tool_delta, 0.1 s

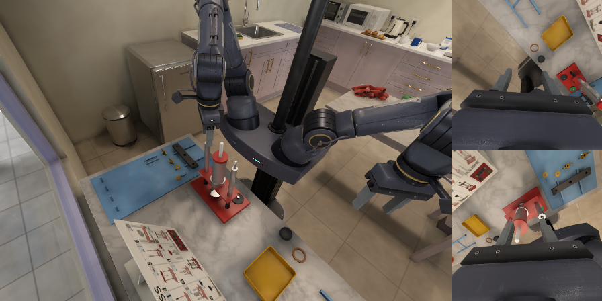R -20 436 507, 0 100 0, -25 0 97, 54. L 392 397 253, 0 100 0, -99 0 12, 63. Base. Camera 762, 7 70 72, 100 -9 0

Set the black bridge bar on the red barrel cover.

R515529517500500517500 L500500500 B500500500
